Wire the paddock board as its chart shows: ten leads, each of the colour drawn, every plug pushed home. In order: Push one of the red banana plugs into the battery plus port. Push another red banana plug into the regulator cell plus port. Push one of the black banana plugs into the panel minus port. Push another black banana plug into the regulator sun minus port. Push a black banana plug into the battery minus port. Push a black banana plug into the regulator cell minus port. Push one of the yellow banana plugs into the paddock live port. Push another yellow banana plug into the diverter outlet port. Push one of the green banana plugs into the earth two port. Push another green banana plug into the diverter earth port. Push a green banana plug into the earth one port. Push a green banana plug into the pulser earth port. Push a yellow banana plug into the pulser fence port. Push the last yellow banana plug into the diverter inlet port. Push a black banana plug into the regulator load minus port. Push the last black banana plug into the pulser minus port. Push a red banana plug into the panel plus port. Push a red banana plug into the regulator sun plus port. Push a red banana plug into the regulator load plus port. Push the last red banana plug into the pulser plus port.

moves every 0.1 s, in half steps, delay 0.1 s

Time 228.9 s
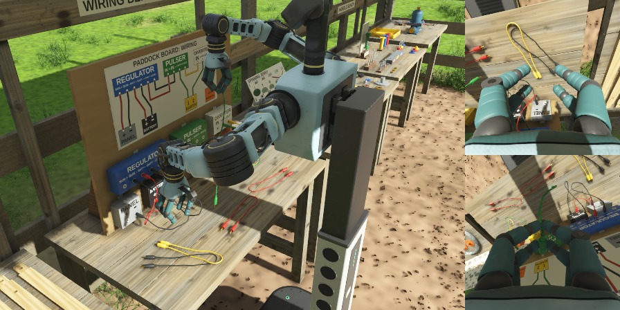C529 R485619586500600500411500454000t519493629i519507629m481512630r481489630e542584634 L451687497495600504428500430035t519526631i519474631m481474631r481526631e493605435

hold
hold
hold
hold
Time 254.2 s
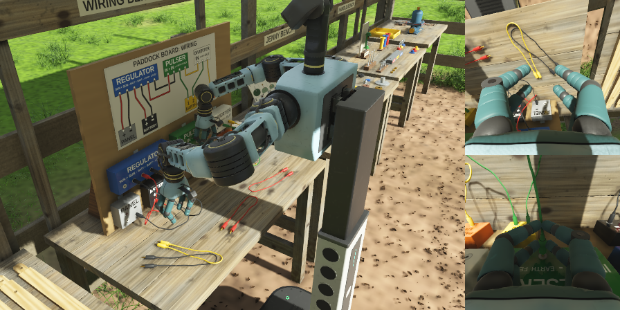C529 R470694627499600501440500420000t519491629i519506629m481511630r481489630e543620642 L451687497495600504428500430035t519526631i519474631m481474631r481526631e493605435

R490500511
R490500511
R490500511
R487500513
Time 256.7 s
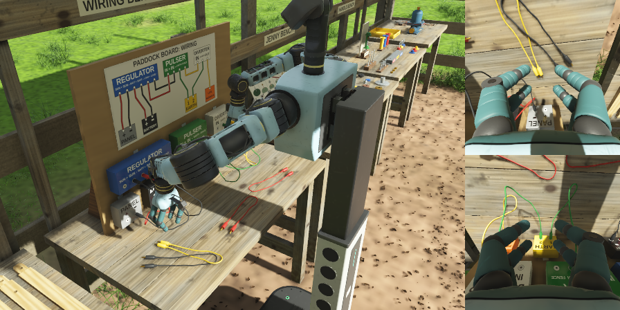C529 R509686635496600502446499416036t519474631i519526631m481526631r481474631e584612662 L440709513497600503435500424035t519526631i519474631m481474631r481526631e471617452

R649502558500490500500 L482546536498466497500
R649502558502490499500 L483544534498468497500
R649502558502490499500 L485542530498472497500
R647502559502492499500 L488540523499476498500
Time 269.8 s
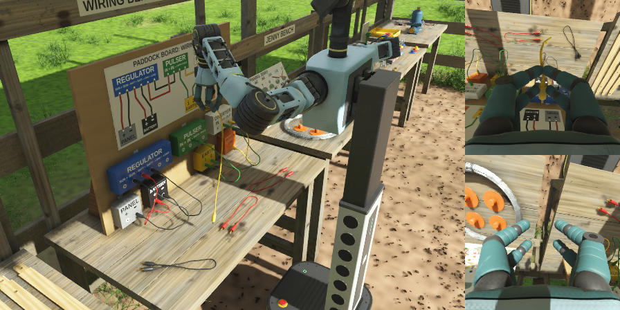C529 R598687702494600502456500410036t519474631i519526631m481526631r481474631e672612679 L479619544500600501447500415000t518508629i519493629m481489631r481512630e511599483

hold
hold
hold
hold
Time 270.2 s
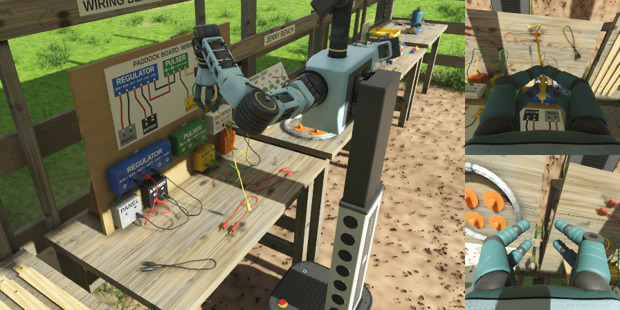C529 R598687702494600502456500410036t519474631i519526631m481526631r481474631e672612679 L479619544500600500447500415000t518508629i519493629m481489631r481512630e511599483

hold
hold
hold
hold
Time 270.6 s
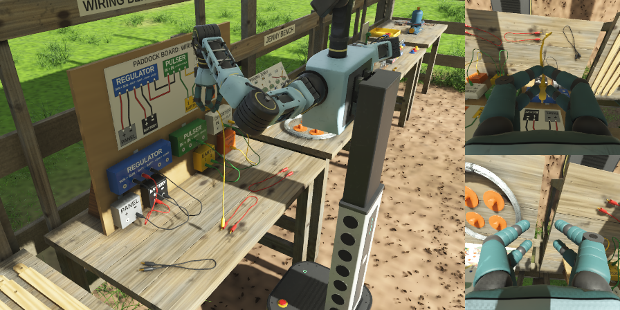C529 R598687702494600502456500410036t519474631i519526631m481526631r481474631e672612679 L479619544500600501447500415000t518508629i519493629m481489631r481512630e511599483

hold
hold
hold
hold
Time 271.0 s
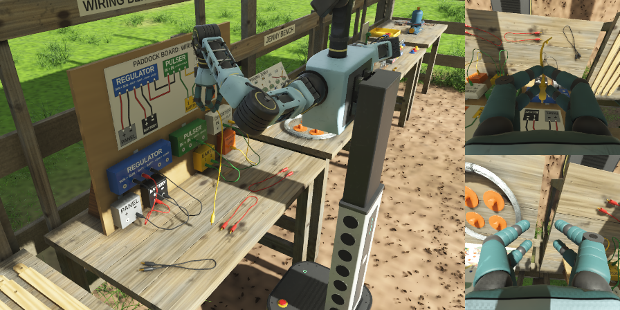C529 R598687702494600502456500410036t519474631i519526631m481526631r481474631e672612679 L479619544500600501447500415000t518508629i519494629m481489631r481512630e511599483

hold
hold
hold
hold
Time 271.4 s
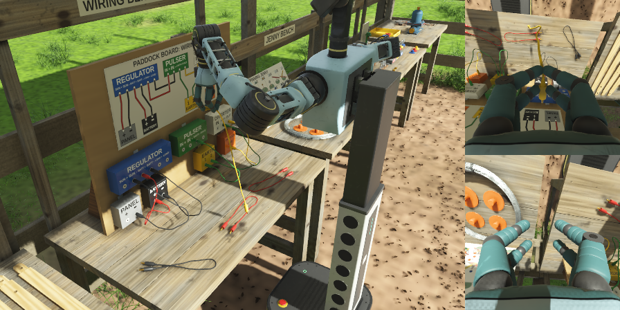C529 R598687702494600502456500410036t519474631i519526631m481526631r481474631e672612679 L479619544500600501447500415000t518508629i519494629m481489631r481512630e511599483

hold
hold
hold
hold
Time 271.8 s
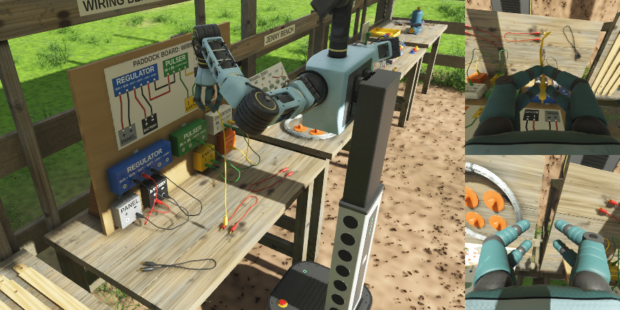C529 R598687702494600502456500410036t519474631i519526631m481526631r481474631e672612679 L479619544500600501447500415000t518508629i519494629m481489631r481512630e511599483

hold
hold
hold
hold
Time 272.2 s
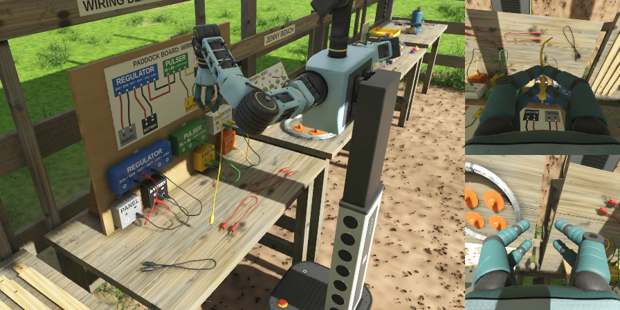C529 R598687702494600502456500410036t519474631i519526631m481526631r481474631e672612679 L479619544500600501447500415000t518508629i519494629m481489631r481512630e511599483

hold
hold
hold
hold
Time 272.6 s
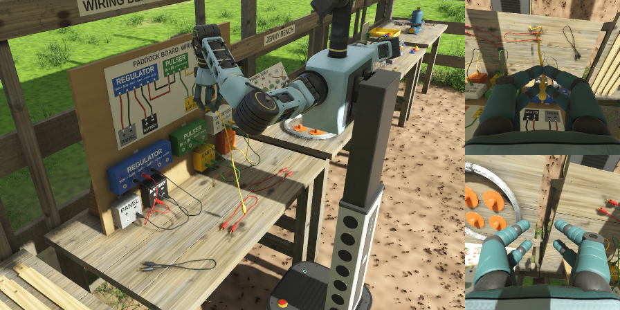C529 R598687702494600502456500410036t519474631i519526631m481526631r481474631e672612679 L479619544500600501447500415000t518508629i519494629m481489631r481512630e511599483

hold
hold
hold
hold
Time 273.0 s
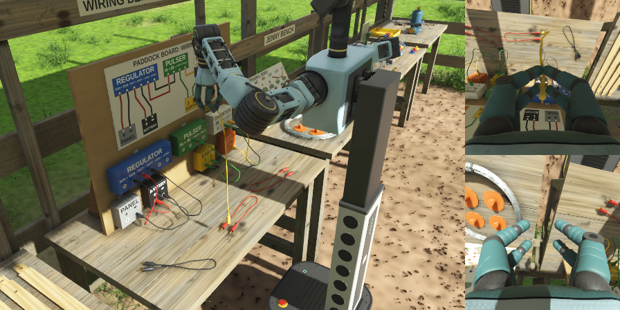C529 R598687702494600502456500410036t519474631i519526631m481526631r481474631e672612679 L479619544500600501447500415000t518508629i519494629m481489631r481512630e511599483

hold
hold
hold
hold
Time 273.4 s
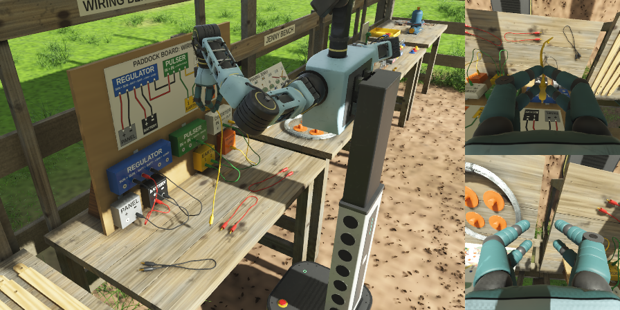C529 R598687702494600502456500410036t519474631i519526631m481526631r481474631e672612679 L479619544500600501447500415000t518508629i519494629m481489631r481512630e511599483

hold
hold
hold
hold
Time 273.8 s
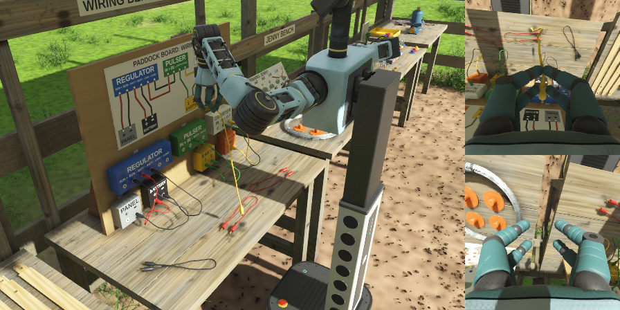C529 R598687702494600502456500410036t519474631i519526631m481526631r481474631e672612679 L479619544500600501447500415000t518508629i519494629m481489631r481512630e511599483

hold
hold
hold
hold
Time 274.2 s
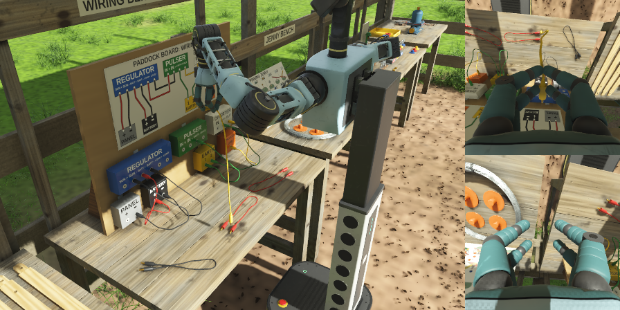C529 R598687702494600502456500410036t519474631i519526631m481526631r481474631e672612679 L479619544500600501447500415000t518508629i519494629m481489631r481512630e511599483

hold
hold
hold
hold
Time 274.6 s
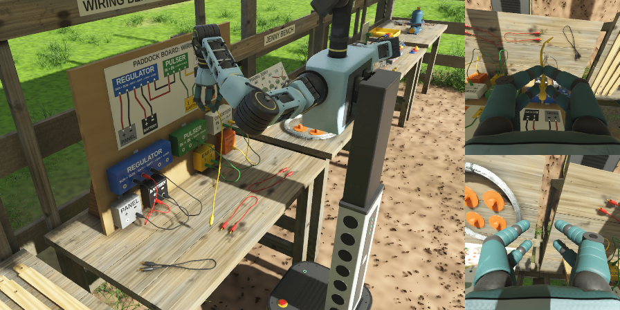C529 R598687702494600502456500410036t519474631i519526631m481526631r481474631e672612679 L479619544500600501447500415000t518508629i519494629m481489631r481512630e511599483

hold
hold
hold
hold
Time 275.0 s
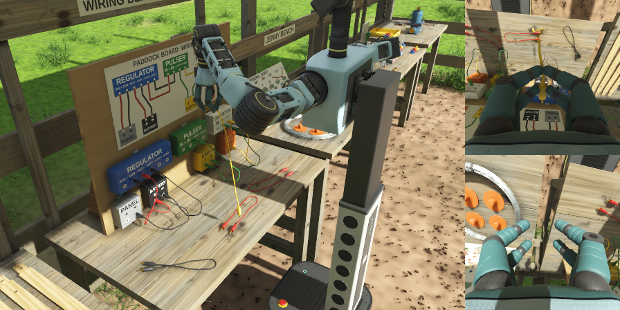C529 R598687702494600502456500410036t519474631i519526631m481526631r481474631e672612679 L479619544500600501447500415000t518508629i519494629m481489631r481512630e511599483

hold
hold
hold
hold
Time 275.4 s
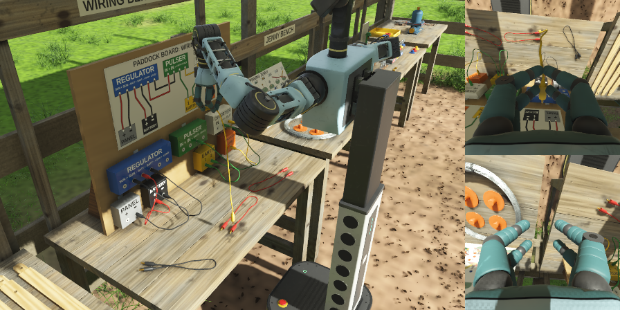C529 R598687702494600502456500410036t519474631i519526631m481526631r481474631e672612679 L479619544500600501447500415000t518508629i519494629m481489631r481512630e511599483

hold
hold
hold
hold
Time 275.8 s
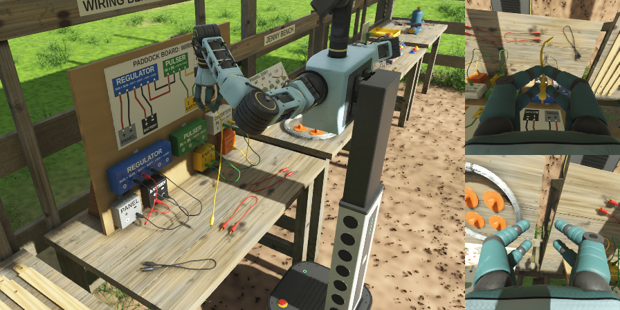C529 R598687702494600502456500410036t519474631i519526631m481526631r481474631e672612679 L479619544500600501447500415000t518508629i519494629m481489631r481512630e511599483

hold
hold
hold
hold
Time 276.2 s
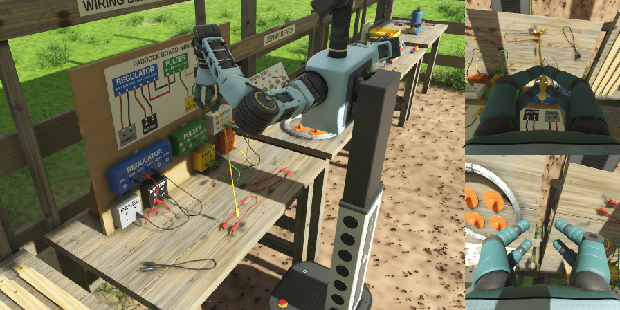C529 R598687702494600502456500410036t519474631i519526631m481526631r481474631e672612679 L479619544500600501447500415000t518508629i519494629m481489631r481512630e511599483

hold
hold
hold
hold
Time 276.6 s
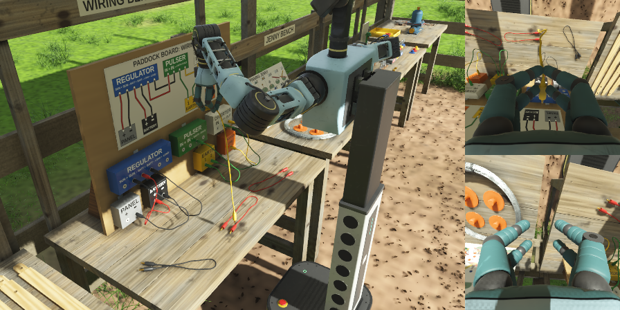C529 R598687702494600502456500410036t519474631i519526631m481526631r481474631e672612679 L479619544500600501447500415000t518508629i519494629m481489631r481512630e511599483

hold
hold
hold
hold
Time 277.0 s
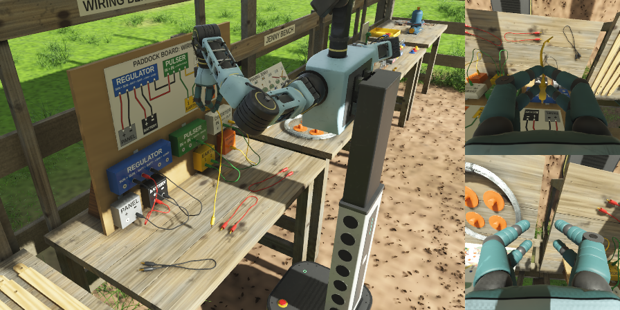C529 R598687702494600502456500410036t519474631i519526631m481526631r481474631e672612679 L479619544500600501447500415000t518508629i519494629m481489631r481512630e511599483

hold
hold
hold
hold
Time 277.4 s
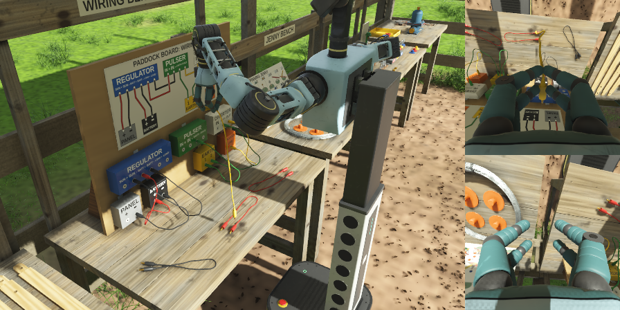C529 R598687702494600502456500410036t519474631i519526631m481526631r481474631e672612679 L479619544500600501447500415000t518508629i519494629m481489631r481512630e511599483

hold
hold
hold
hold
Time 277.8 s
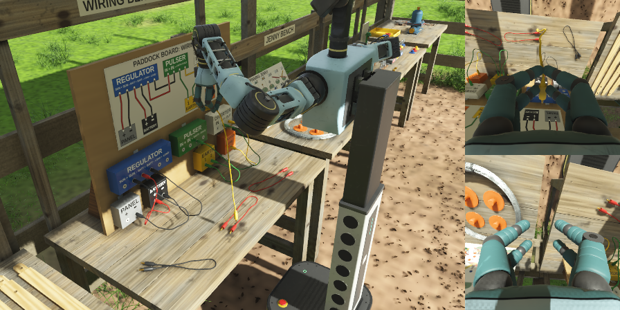C529 R598687702494600502456500410036t519474631i519526631m481526631r481474631e672612679 L479619544500600501447500415000t518508629i519494629m481489631r481512630e511599483

hold
hold
hold
hold
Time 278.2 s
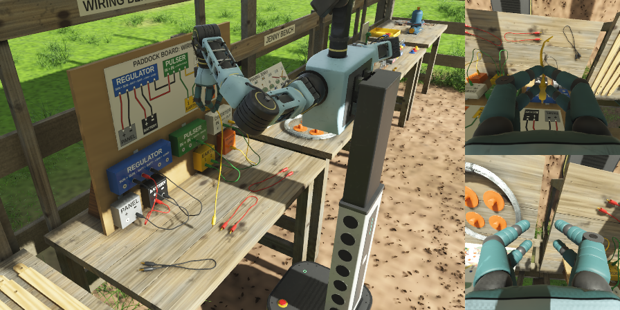C529 R598687702494600502456500410036t519474631i519526631m481526631r481474631e672612679 L479619544500600501447500415000t518508629i519494629m481489631r481512630e511599483

hold
hold
hold
hold
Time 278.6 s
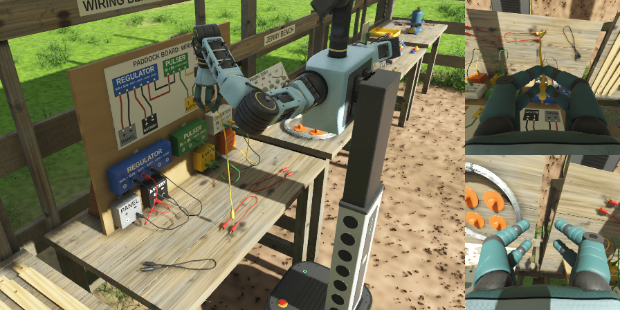C529 R598687702494600502456500410036t519474631i519526631m481526631r481474631e672612679 L479619544500600501447500415000t518508629i519494629m481489631r481512630e511599483

hold
hold
hold
hold
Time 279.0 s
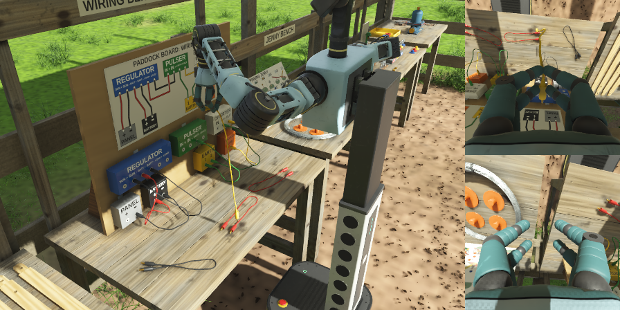C529 R598687702494600502456500410036t519474631i519526631m481526631r481474631e672612679 L479619544500600501447500415000t518508629i519494629m481489631r481512630e511599483

hold
hold
hold
hold
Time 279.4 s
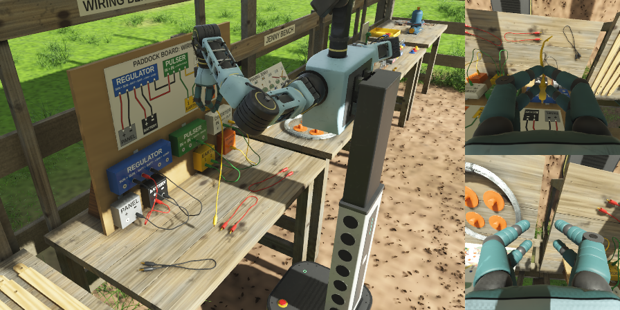C529 R598687702494600502456500410036t519474631i519526631m481526631r481474631e672612679 L479619544500600501447500415000t518508629i519494629m481489631r481512630e511599483

hold
hold
hold
hold
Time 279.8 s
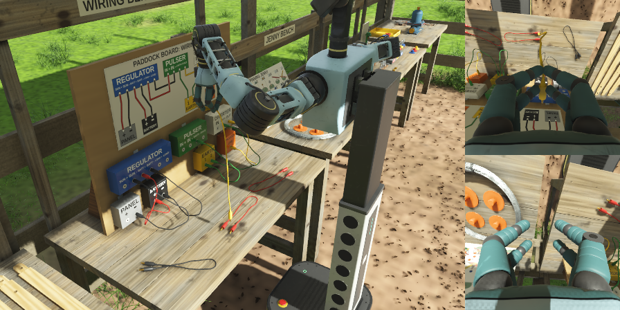C529 R598687702494600502456500410036t519474631i519526631m481526631r481474631e672612679 L479619544500600501447500415000t518508629i519494629m481489631r481512630e511599483

hold
hold
hold
hold
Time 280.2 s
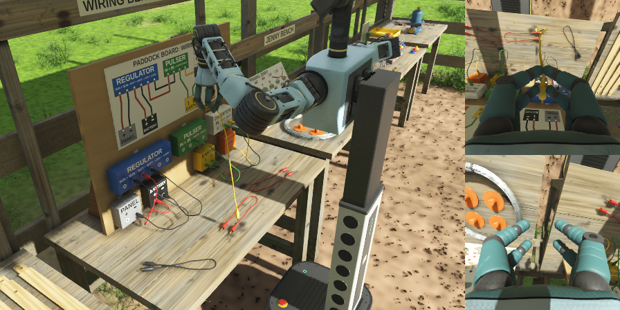C529 R598687702494600502456500410036t519474631i519526631m481526631r481474631e672612679 L479619544500600501447500415000t518508629i519494629m481489631r481512630e511599483

hold
hold
hold
hold
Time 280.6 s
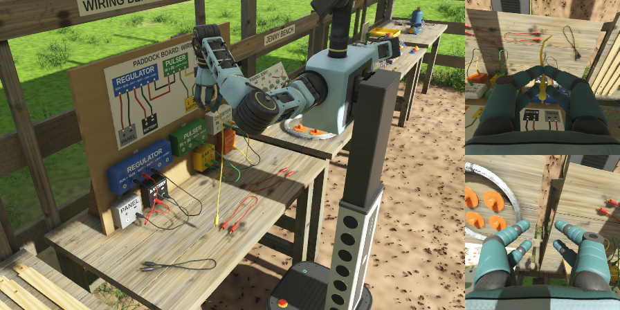C529 R598687702494600502456500410036t519474631i519526631m481526631r481474631e672612679 L479619544500600501447500415000t518508629i519494629m481489631r481512630e511599483

hold
hold
hold
hold
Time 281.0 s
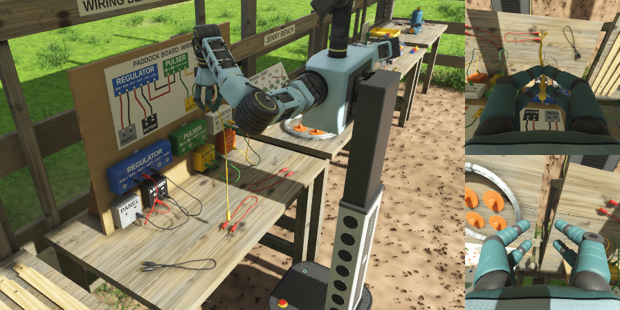C529 R598687702494600502456500410036t519474631i519526631m481526631r481474631e672612679 L479619544500600501447500415000t518508629i519494629m481489631r481512630e511599483

hold
hold
hold
hold
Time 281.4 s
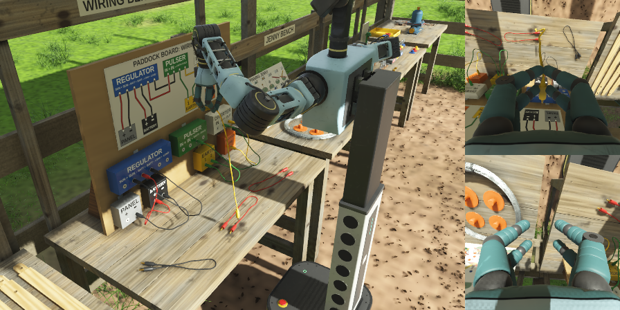C529 R598687702494600502456500410036t519474631i519526631m481526631r481474631e672612679 L479619544500600501447500415000t518508629i519494629m481489631r481512630e511599483

hold
hold
hold
hold
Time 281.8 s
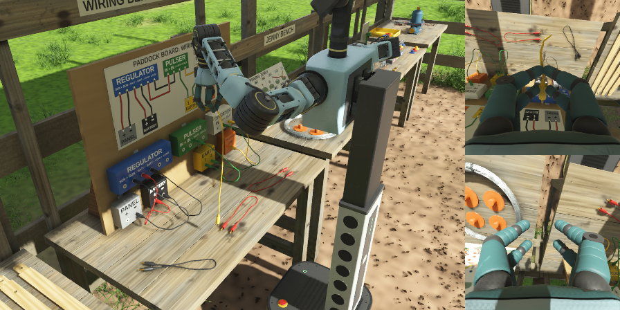C529 R598687702494600502456500410036t519474631i519526631m481526631r481474631e672612679 L479619544500600501447500415000t518508629i519494629m481489631r481512630e511599483

hold
hold
hold
hold
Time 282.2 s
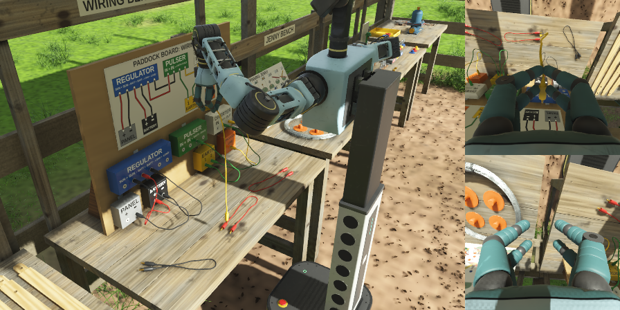C529 R598687702494600502456500410036t519474631i519526631m481526631r481474631e672612679 L479619544500600501447500415000t518508629i519494629m481489631r481512630e511599483

hold
hold
hold
hold
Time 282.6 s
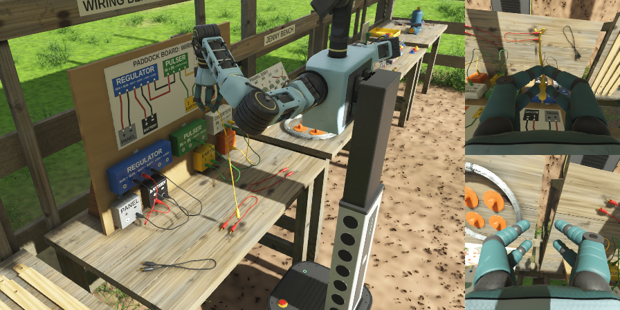C529 R598687702494600502456500410036t519474631i519526631m481526631r481474631e672612679 L479619544500600501447500415000t518508629i519494629m481489631r481512630e511599483

hold
hold
hold
hold
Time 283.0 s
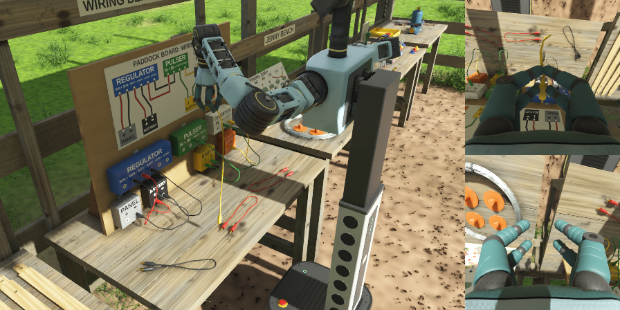C529 R598687702494600502456500410036t519474631i519526631m481526631r481474631e672612679 L479619544500600501447500415000t518508629i519494629m481489631r481512630e511599483

hold
hold
hold
hold
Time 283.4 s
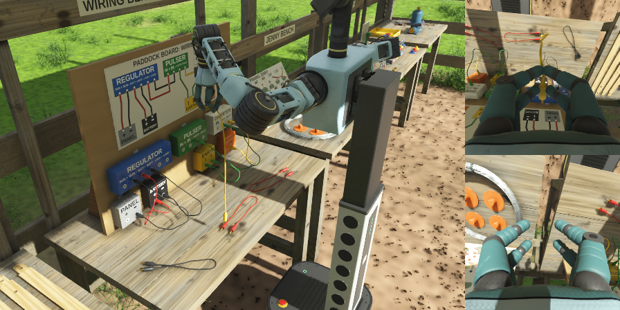C529 R598687702494600502456500410036t519474631i519526631m481526631r481474631e672612679 L479619544500600501447500415000t518508629i519494629m481489631r481512630e511599483

hold
hold
hold
hold
